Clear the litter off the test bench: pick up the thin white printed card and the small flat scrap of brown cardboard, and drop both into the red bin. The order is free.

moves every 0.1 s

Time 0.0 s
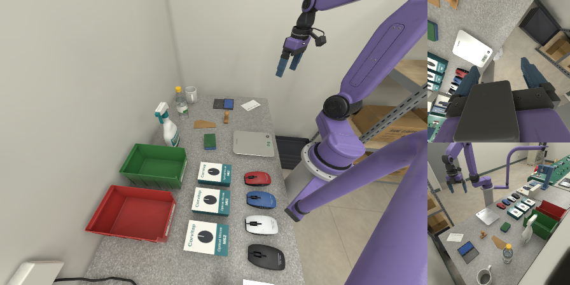C552 R583577410500600500579500562094e610503351

hold
R499506505500499500500
R496516512500496500500
R495522517500492500500
R494524520500487500500
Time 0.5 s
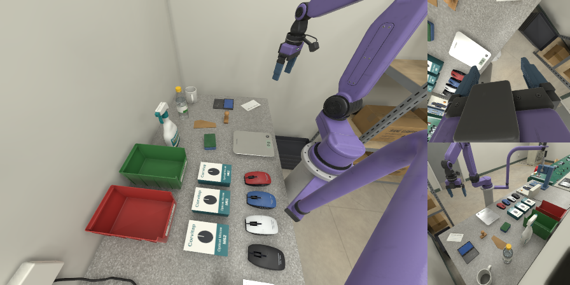C552 R581585416500600500573500569094e607503357

R494524521500484500500
R494523522500483500500
R494522522501482500500
R494522522501482500500
R494522522500482500500
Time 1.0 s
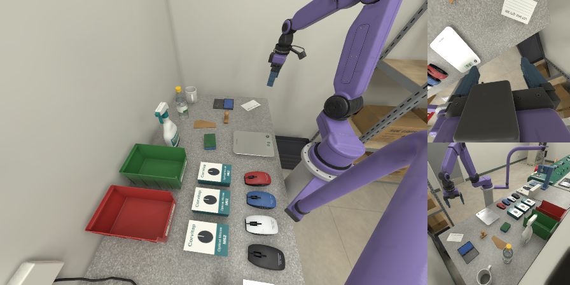C552 R578598428500600500545500589094e601508373

R494521523500482500500
R493521523500482500500
R493521524501482501500
R494521523501482501500
R494521523500482500500
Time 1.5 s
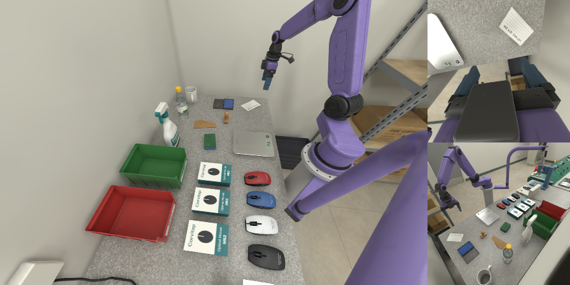C552 R574610441500600500512500599094e596516387

R493521523500482500500
R493521523501482500500
R494521523501483500500
R494522522500483500500
R494524520500482500500
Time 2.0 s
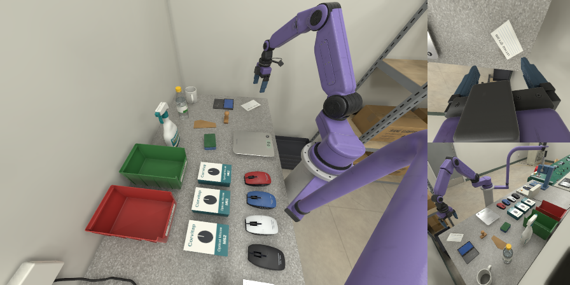C552 R571622454500600499477501597094e591528400

R495526518501482500500
R496527514501482500500
R497529511500482500500
R498533508500485500500
R499538505500489500500
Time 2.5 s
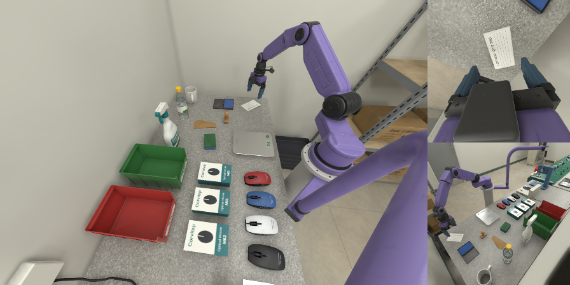C552 R569639460500600499448501585094e588541409

R499535504501494500500
R499529502
R499518500
R500507500500500500500
hold
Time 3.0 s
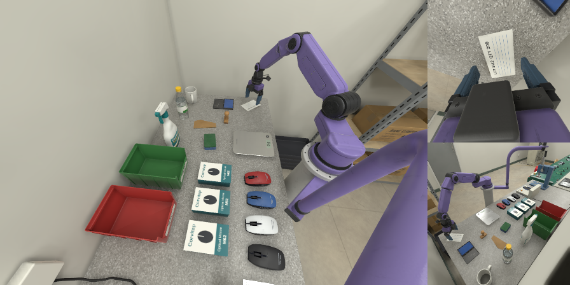C552 R569650461500600500445500583094e586549413

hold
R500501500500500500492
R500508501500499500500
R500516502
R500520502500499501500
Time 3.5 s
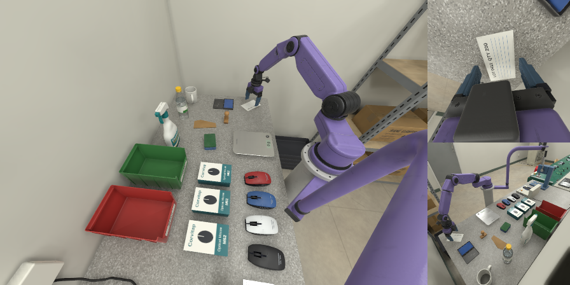C552 R569655462500600500444500583086e586552414

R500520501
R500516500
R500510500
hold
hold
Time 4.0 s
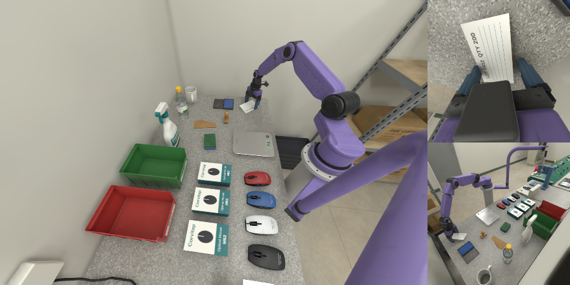C552 R569661462500600500443500583086e586557416

R500494500
R499486499500500500508
R496480495
R493480491
R491486489e498487491
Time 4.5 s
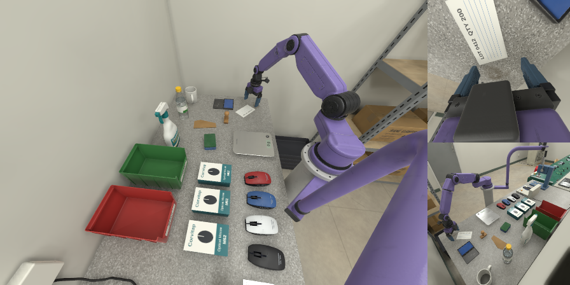C552 R567652459500600500443500583094e585551413

R492493489
R495497493
hold
hold
hold
R495501492500498500496
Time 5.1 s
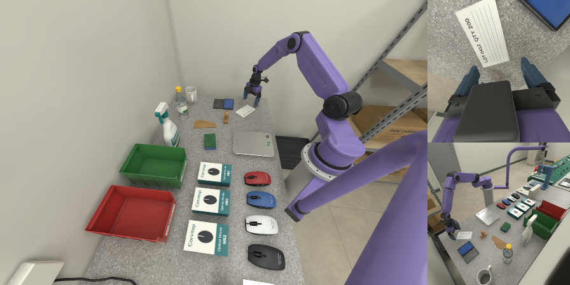C552 R565651457500600500443500582094e584548411

R489502484500495500500
R484507479500493500500
R484512479500492500500
R488516484500494500500
R493519491500497500500
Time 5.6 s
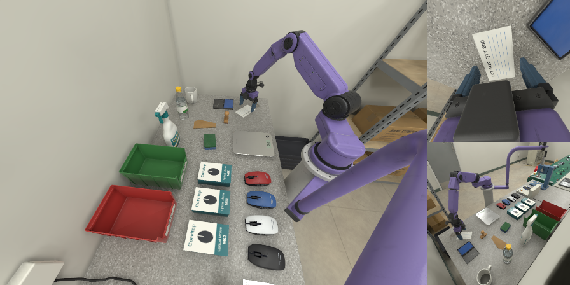C552 R558656447500600500434500575090e578548408

R497516496
R499509499
R500504500500500500500
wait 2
R500500500500500500486
hold
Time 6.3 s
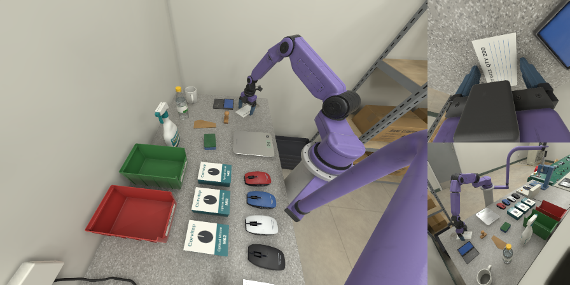C552 R557661446500600500434500575090e577551409

hold
hold
hold
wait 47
R500493500
R499486499
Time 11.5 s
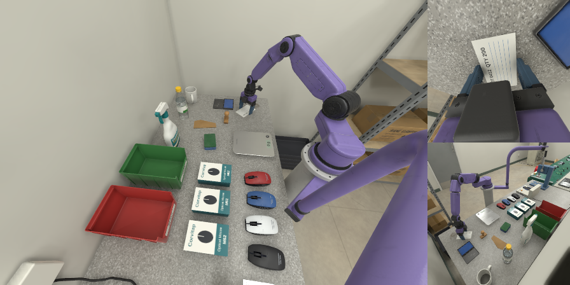C552 R557661446500600500434500575076e577550409

R497480496
R495476492
R494478491
R494484492
R497492495
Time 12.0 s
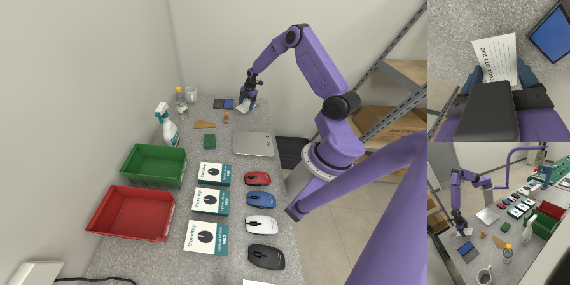C552 R554649443500600500434500575076e577541404

R499498498
hold
hold
R496488495
R491477488
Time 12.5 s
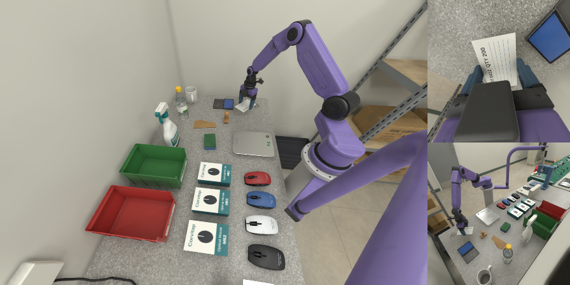C552 R553644440500600500434500575076e577539403

R483474477500502500500
R477475466500504500500
R472478461500505500500
R471481459500506500500
R471484459500507501500
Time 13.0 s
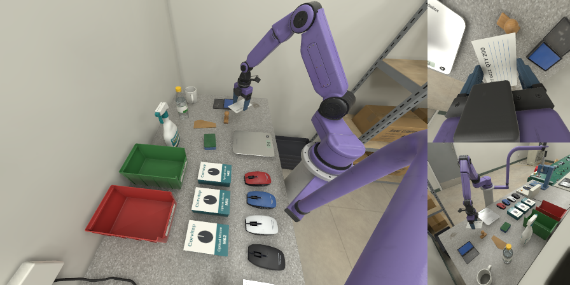C552 R540633423500600501439499580076e571526389

R470486458499507501500e489488474
R470487457499507500500
R470488458499507500500
R469489458500507501500
R469490457500507501500
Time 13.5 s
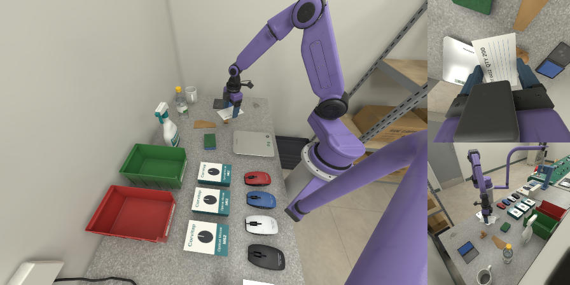C552 R522625397498600501452498588076e564520374

R469491457499507501500
R469492457499507501500
R470493457500507500500
R469492456500507500500
R469493457499508501500
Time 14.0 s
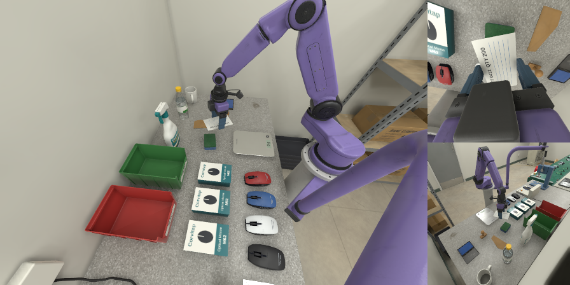C552 R506621375498600501463498593076e554517361

R469494457499508501500
R469494457500507501500
R469494457500507501500
R469495457499507501500e482508479
R469496456499507500500
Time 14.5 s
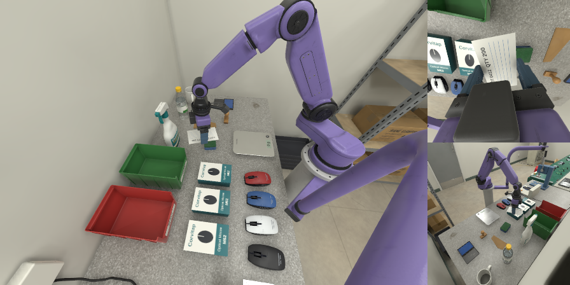C552 R487617349496600500478499598076e544519349

R469496457500507500500
R469496457500507501500
R468496457499507501500
R469497457499507501500
R469497457500507501500
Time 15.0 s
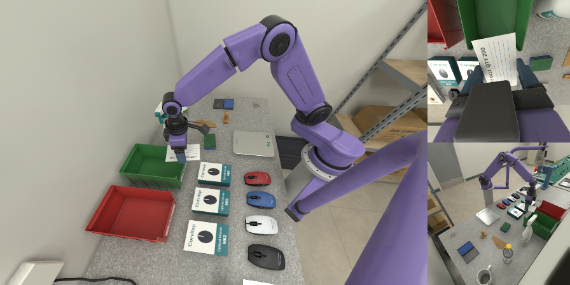C552 R469615324496600501492499600076e531525335

R469497456500507501500
R469498456499507501500
R469500457499507501500
R469501457500507501500
R469503456500507501500
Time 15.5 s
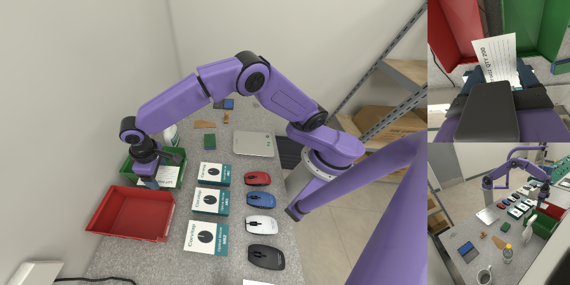C552 R452615300495600501506499600076e518535319

R469507457500506501500
R470512459500504501500
R474522464499502501500
R479533471499501501500
R486543481e486543483
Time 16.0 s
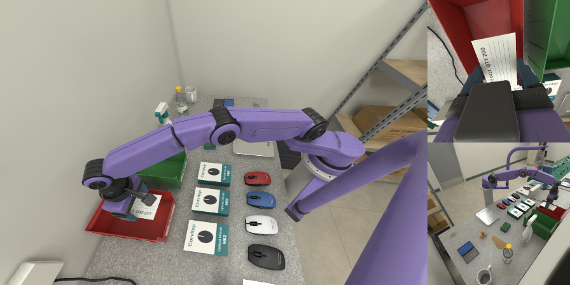C552 R438627280494600501512500599076e505555303

R492550488
R495552496
R498549498
R499539500
R500527499500500500500
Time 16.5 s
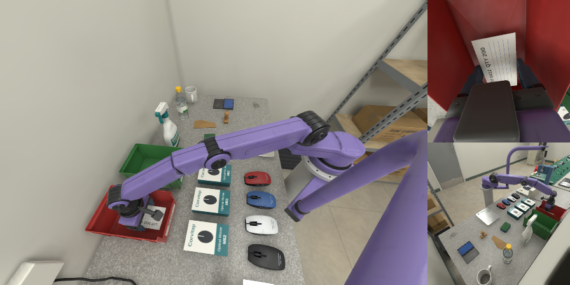C552 R436653278494600501512500599076e501575298

R500514500
hold
hold
R500500500
R500500500500500500509
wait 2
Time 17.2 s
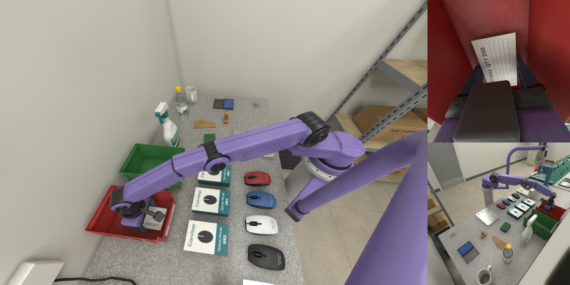C552 R436655278494600501512500599083e501578298

hold
hold
hold
R500487500
R500472500
R500459501
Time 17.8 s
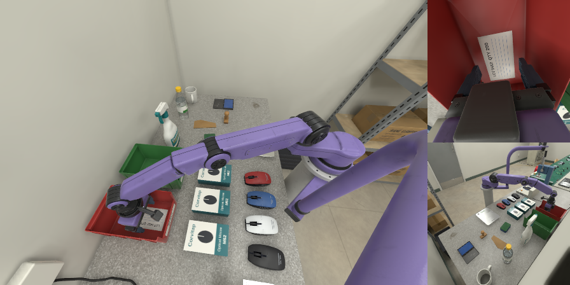C552 R436649278494600501512500599085e501573298

R501452502e505471505
R502448504e506470507
R504449507e507469508
R508455514
R513464523500500500505
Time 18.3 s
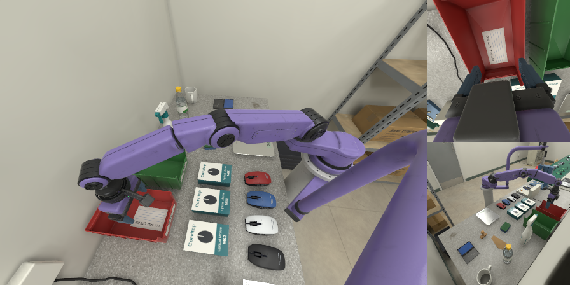C552 R438622282494600501512500599085e505555303

R518476534500499499500
R521487543500498499500
R522496547500498499500
R521501548500498499500
R520503549500498499500
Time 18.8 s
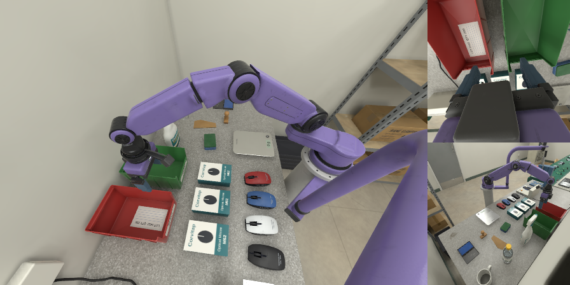C552 R450615305495600500509500600090e515538320

R519504549500498499500
R518505549500498499500
R518506549
R517506550501498499500
R516507550
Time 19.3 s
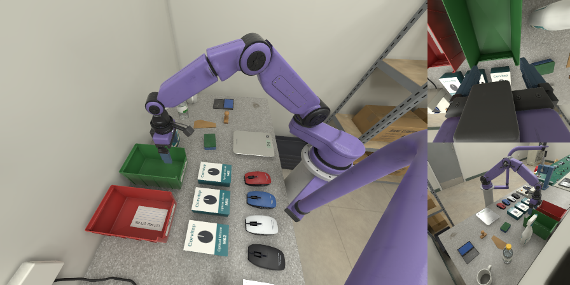C552 R459618330496600500506500600090e523532337

R516507550500498499500
R516508550500498499500e511502530
R515508550500498499500
R514509550
R514510550500498499500
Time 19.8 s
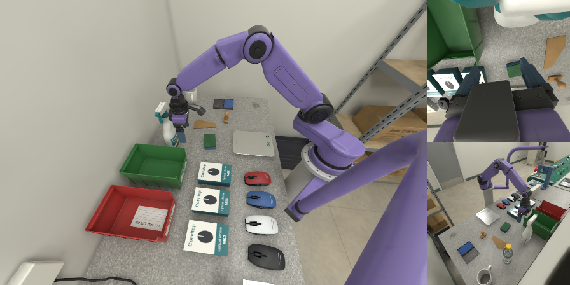C552 R468622358498600500502500600090e528532353

R514511549
R514513549500498499500
R513514549
R513515549500498500500
R512517548501498500500
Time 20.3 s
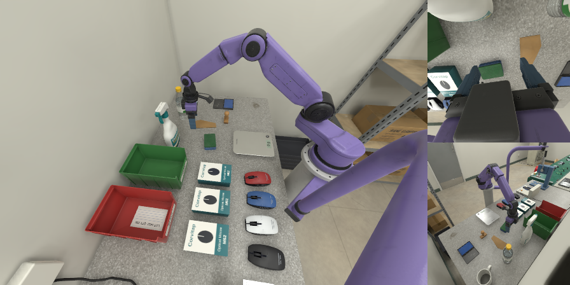C552 R476630388499600499498501600090e531538368

R511521547501498499500
R511525545
R510529541500499500500
R507532534
R504530521
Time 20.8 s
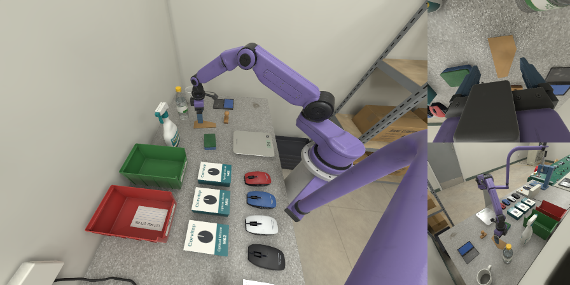C552 R482644412500600500495500600090e531552382

R502524509
R500513503
hold
R500500500
hold
R500501500500500500494
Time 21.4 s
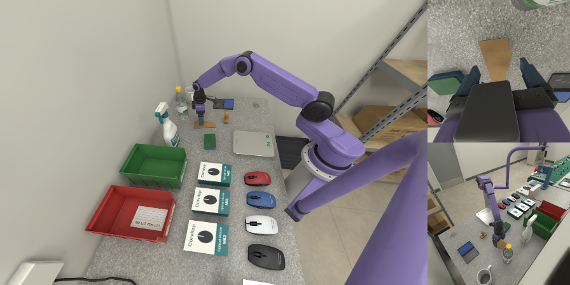C552 R482651414500600500495500600090e530557384

R500507500
R500515499
R500519499
R500518500
R500514500
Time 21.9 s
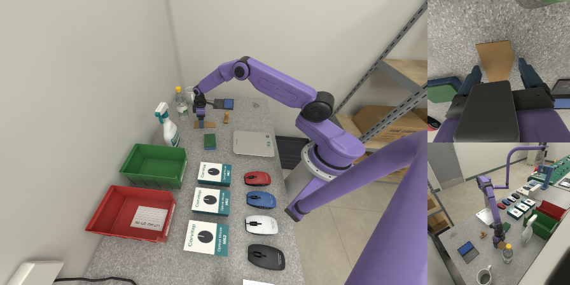C552 R482659414500600500495500600084e529562385

R500509499
R500505500
hold
hold
R499501500500500500487
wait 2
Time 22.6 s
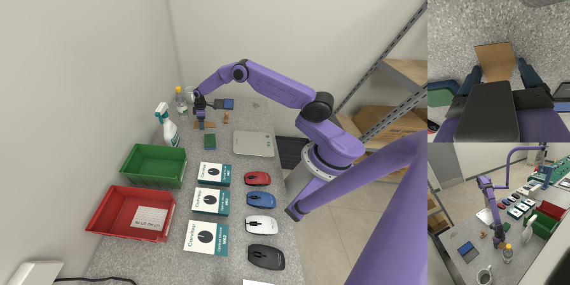C552 R482661414500600500495500600084e528564385

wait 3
R500501500500500500497
hold
hold
R500489498500500500496
R500476496500500500509
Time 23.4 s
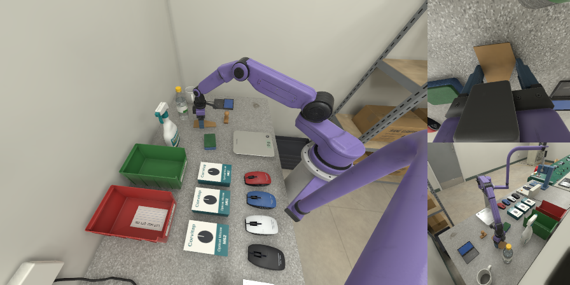C552 R482657413500600500495500600073e528562385

R500470492
R500473488e506479492
R500484492
R500495498
hold
R500500500
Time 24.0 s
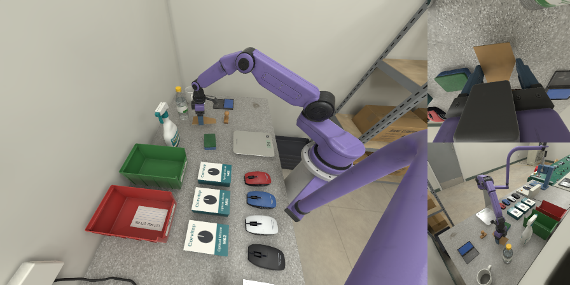C552 R482648410500600500495500600073e531553382

hold
hold
R500491491
R499482479
R497475468500501500500
R496472460500502501500
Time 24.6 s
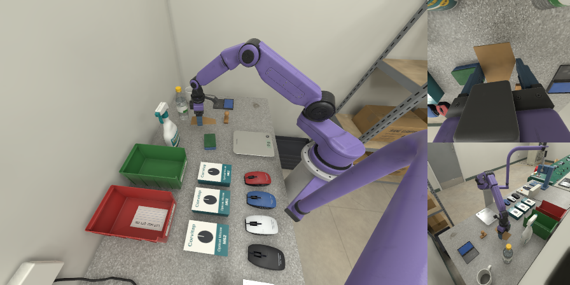C552 R481640399499600500496500600073e532546377

R494471456
R493472455500501501500
R491473454500502502500
R490474453500502502500
R488476453499502501500
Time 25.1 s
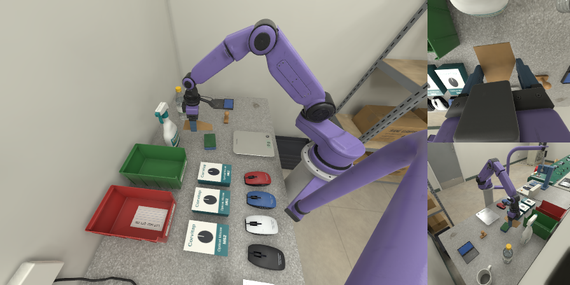C552 R477626376496600501499499600073e534531361

R486478453499502501500
R483481452500502502500
R481483452500502502500
R479486452500502502500
R476488453500502502500
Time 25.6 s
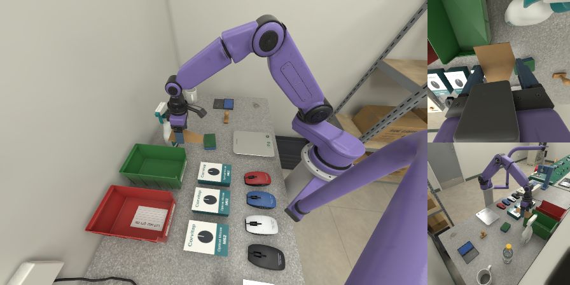C552 R466615347493600501503499600073e531527346

R475491454500502502500
R473494454500502502500e484512475
R472496454500502502500
R471498454
R470500455500502502500
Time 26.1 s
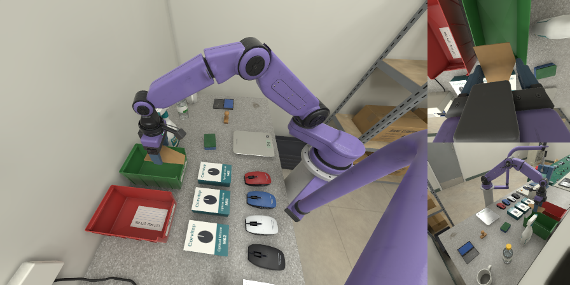C552 R452612324490600502507499600073e521533331

R471502455500502502500
R472503454499502502500
R473505454500502502500
R475507453500502502500
R478510452500501503500
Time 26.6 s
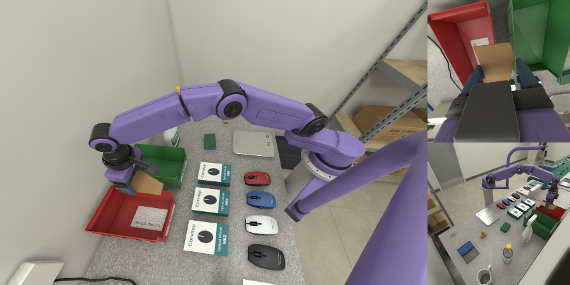C552 R436615295487599502511500599073e508546314

R483517456500501502500
R488526461
R492538472
R495547483500500501500
R498551493e496532495
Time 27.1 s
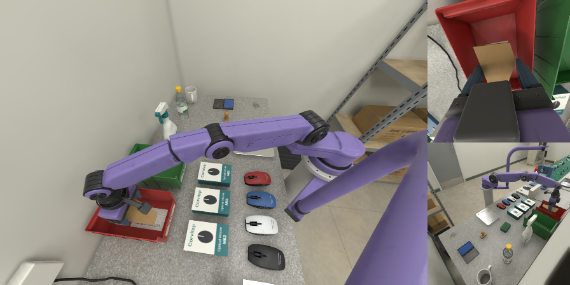C552 R431635279486599502512500599073e502564299

R499549497e497532498
R500540500
R500528499
R500514500
R500504500
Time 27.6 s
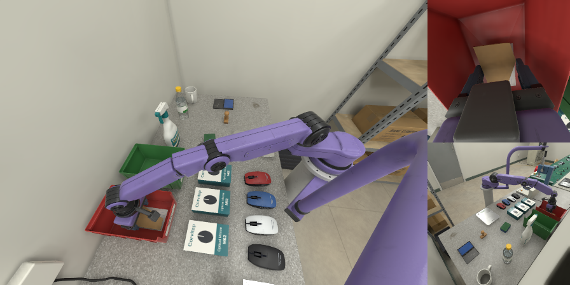C552 R431651279485599502512500599073e501577298

hold
hold
R500500501500500500510
R500500500500500500508
hold
hold
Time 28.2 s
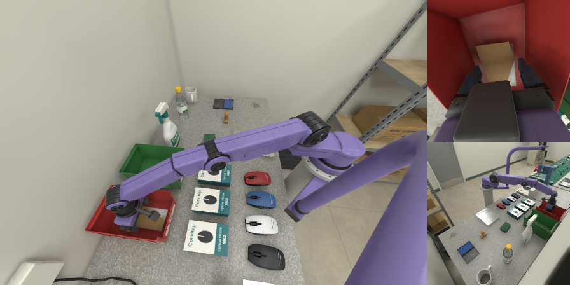C552 R430651279485599502512500599083e501577298

R500498501
R500488500
R500477500
R500465500
R500457500
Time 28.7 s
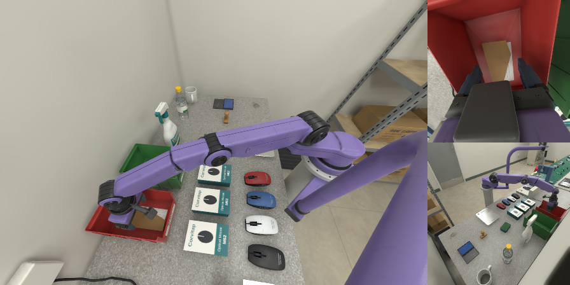C552 R430643279485599502512500599081e501570299

R500453500
R501453501500500500512
R504454501e506477504
R509457502
R519464504
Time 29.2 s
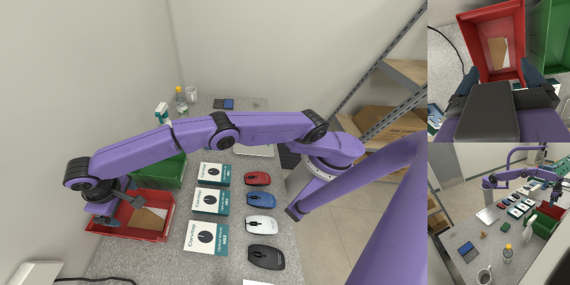C552 R432615279485599502512500599093e505555301

R527472505
R526482506
R520490505
R511495503
hold
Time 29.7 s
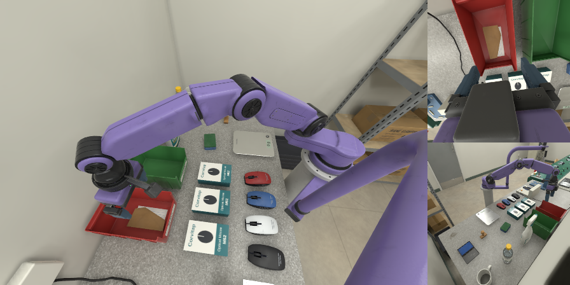C552 R444606282485599502512500599093e514540306

hold
hold
hold
hold
hold
